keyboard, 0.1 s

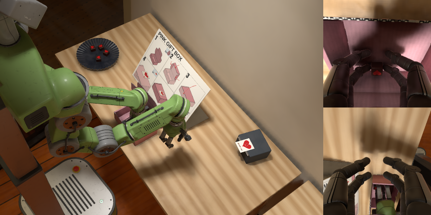R 122 1401 778, 0 100 0, -76 0 -65, 26, tips 18 -21 147, 18 21 147, -18 21 147, -18 -21 147. L -13 1528 916, 9 99 7, -58 0 82, 27, tips 18 22 146, 18 -21 146, -18 -21 146, -18 22 146. Base. Camera 1547, 4 83 56, 100 -5 0

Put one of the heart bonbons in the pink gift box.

R> x1 L> r3 z4
